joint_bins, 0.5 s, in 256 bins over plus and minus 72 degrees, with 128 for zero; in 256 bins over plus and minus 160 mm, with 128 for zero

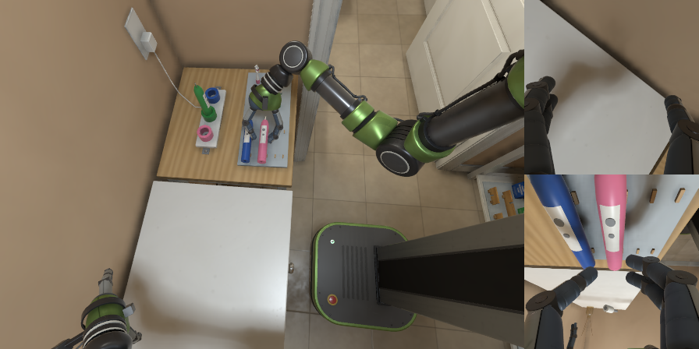R joints 39 4 100 53 -84 154, 487 -348 74, 7 56 -82, -99 -4 -11, 34, tips 0 -26 145, 12 25 147, -12 25 147. L joints -2 28 85 36 -68 117, 742 134 168, 39 -3 -92, 48 -85 24, 126, tips 0 75 145, 12 -74 147, -12 -74 147. Torso joints 693. Base. Camera 406 29 761, 9 -34 -93, -99 -10 -7

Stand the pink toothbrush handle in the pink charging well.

128 128 125 128 130 126 68 128 128 128 128 128 128 128 128 128 128 128 128 128 128 128 255 128 128 128 128 128 128 128 128 128 128 128 128 128
